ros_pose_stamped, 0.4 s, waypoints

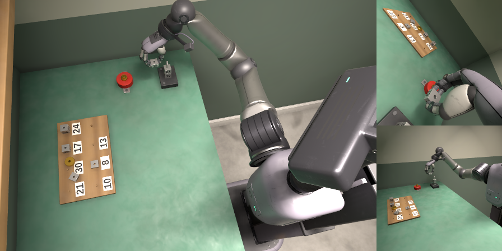R 313 -499 143, 1 2 -100, 100 4 1, 19, tips 13 23 104, 20 55 105, 6 55 105, -9 36 46. Base. Camera 367 80 902, -13 -39 -91, -97 23 5
pose: {position: {x: 0.3132, y: -0.4986, z: 0.1429}, orientation: {x: -0.692, y: -0.721, z: -0.010, w: 0.004}}
gripper: {position: 0.0190}
thumb: {thumb_x: 0.0128, thumb_y: 0.0231, thumb_z: 0.1041}
index: {index_x: 0.0198, index_y: 0.0547, index_z: 0.1052}
middle: {middle_x: 0.0055, middle_y: 0.0547, middle_z: 0.1052}
ring: {ring_x: -0.0085, ring_y: 0.0360, ring_z: 0.0464}
base: {forward: 0.0000, left: 0.0000, turn_left: 0.000}

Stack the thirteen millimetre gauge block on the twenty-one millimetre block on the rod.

pose: {position: {x: 0.2674, y: -0.5184, z: 0.1432}, orientation: {x: -0.706, y: -0.708, z: -0.005, w: 0.004}}
gripper: {position: 0.0044}
thumb: {thumb_x: 0.0139, thumb_y: 0.0389, thumb_z: 0.0991}
index: {index_x: 0.0187, index_y: 0.0462, index_z: 0.1023}
middle: {middle_x: 0.0051, middle_y: 0.0462, middle_z: 0.1021}
ring: {ring_x: -0.0085, ring_y: 0.0355, ring_z: 0.0468}
base: {forward: -0.0002, left: -0.0001, turn_left: 0.000}
